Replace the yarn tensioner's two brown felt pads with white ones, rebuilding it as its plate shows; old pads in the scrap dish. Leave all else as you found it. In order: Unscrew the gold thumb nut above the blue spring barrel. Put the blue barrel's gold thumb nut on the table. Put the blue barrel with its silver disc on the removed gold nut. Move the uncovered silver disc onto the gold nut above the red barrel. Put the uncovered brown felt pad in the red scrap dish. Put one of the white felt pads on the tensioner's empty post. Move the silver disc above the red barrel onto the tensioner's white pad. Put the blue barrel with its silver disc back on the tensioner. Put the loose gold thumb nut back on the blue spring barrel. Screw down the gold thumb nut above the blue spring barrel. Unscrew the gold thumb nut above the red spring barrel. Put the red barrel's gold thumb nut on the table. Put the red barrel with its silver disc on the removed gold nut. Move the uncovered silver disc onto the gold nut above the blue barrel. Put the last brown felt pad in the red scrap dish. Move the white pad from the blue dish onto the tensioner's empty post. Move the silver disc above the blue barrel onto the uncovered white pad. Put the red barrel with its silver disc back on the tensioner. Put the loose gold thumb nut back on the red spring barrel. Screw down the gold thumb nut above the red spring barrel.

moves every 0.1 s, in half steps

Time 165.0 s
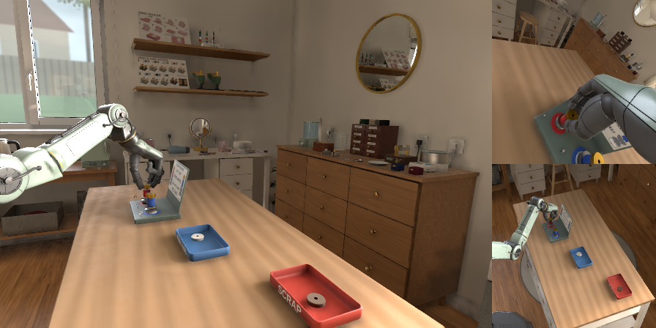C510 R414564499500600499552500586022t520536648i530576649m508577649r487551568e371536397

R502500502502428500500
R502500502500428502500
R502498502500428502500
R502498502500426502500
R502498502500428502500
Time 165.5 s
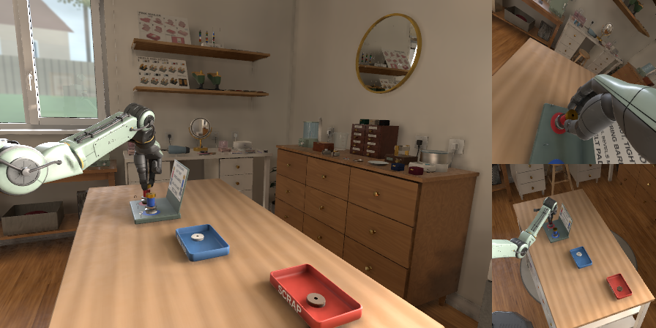C510 R414564499501600499492501600022t521535648i530576649m508577649r487551568e382530399

R502498502502430502500
R500498502502434502500
R500498502500446502500
R500498502500458502500
R500498502500462502500
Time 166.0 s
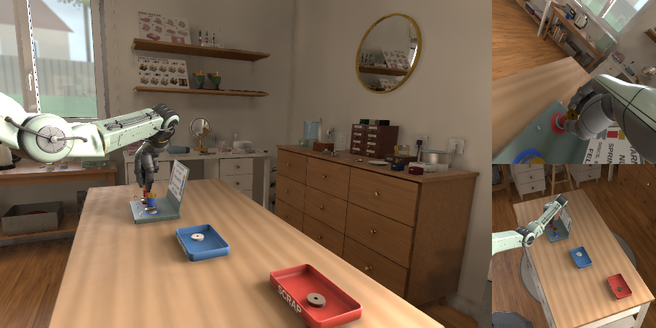C510 R414564499500600500435500576022t521535648i530576649m508577649r487551568e392515407

R500498502500462502500
R500498502500472502500
R500498502500486500500t498509498i500498500r500501499
hold
R498498502
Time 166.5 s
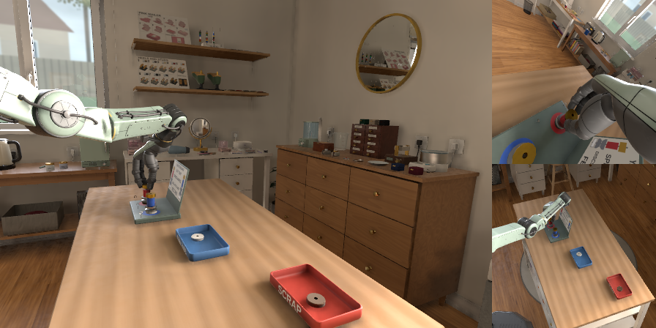C510 R415564499500600500421500561022t521536648i530577650m508577649r487552567e395504412

hold
Rt499505499i500499500m500499500
Rt501500500i500501500m500499500
Rm500501500
Rt500499500i500501500
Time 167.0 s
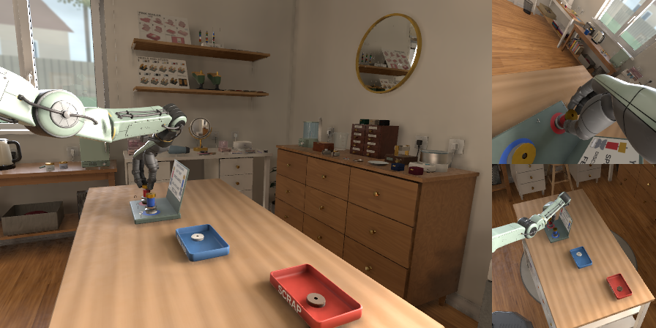C510 R415563499500600500421500561024t521534649i531577650m508577649r487552567e395504412

Ri500501500m500502500
Rt499499500i500502500m500502500
Rt499495500i500505500m500505500r500500501
Rt499493499i500506500m500506500r500498506
Ri500505500
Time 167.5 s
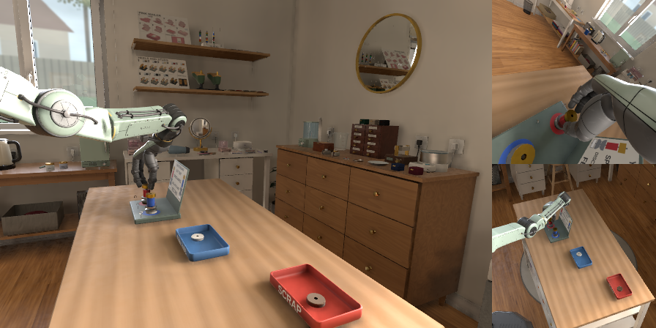C510 R414563499500600500421500561032t521531649i531581650m508581649r487552568e395503413

Rt499497500i500503500r500499506
Rm500501500r500499506
Rr500499506
R500500500500504500500
R500500500500512500500
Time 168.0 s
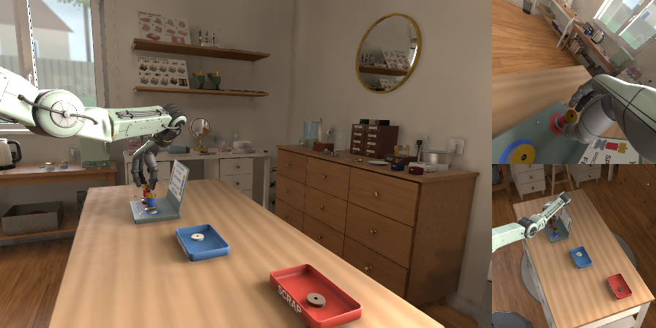C510 R414563499500600500421500562040t520526649i531585650m509585649r487549579e395504412

R500500500500520500500
R500500498500526500500r500500501
R500500498500530500500
R500500500500530500500
R498500500500530500500
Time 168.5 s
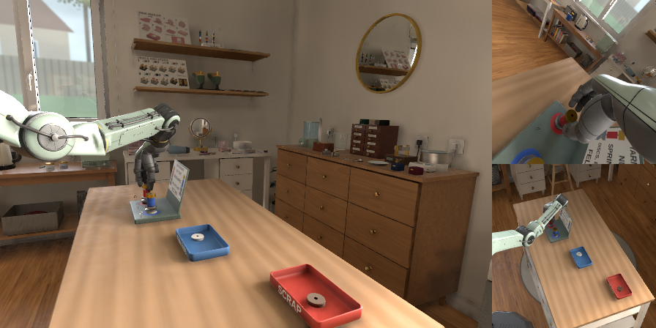C510 R414563499500600500437500577040t520526649i531585650m509585649r487549580e391516406

R498500500500530500500
R500500500500530500500
R500500500500530500500
R500500500500530500500
R500500500500528500500
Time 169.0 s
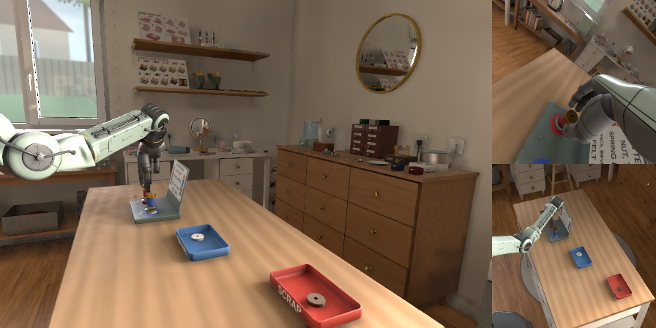C510 R414563499500600500465500594040t520526649i531585650m509585649r487549580e386525401

R500500498500528500500
R500500500500530500500
R500500500500530500500
R500500500500530498500
R500500500500530498500
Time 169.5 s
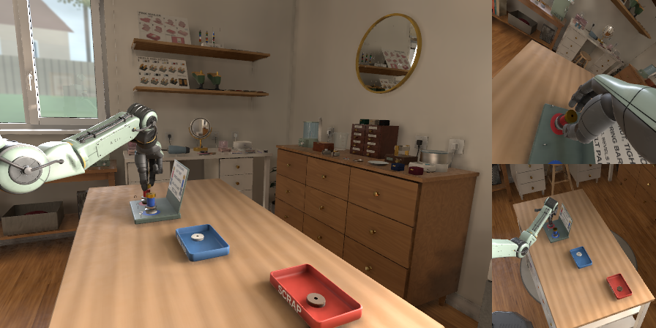C510 R414563499500600500493500600040t520526649i531585650m509585649r487549580e381531398

R500500498500530500500
R500502500500530500500
R500500500500530500500
R498500500498530500500
R498500500498528498500
